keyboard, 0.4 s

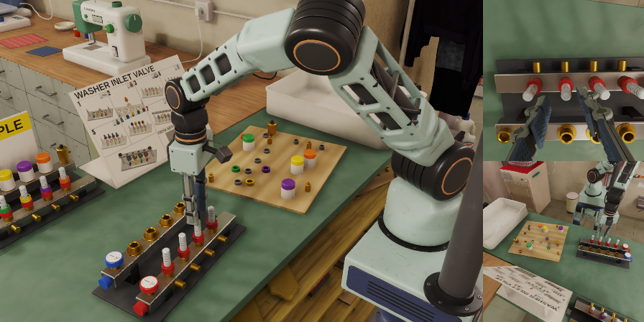R -107 625 824, 0 100 0, -29 0 -96, 40. Base. Camera 765, -1 52 86, 100 1 0

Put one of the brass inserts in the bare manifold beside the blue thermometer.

> d25 r18 w67 q7
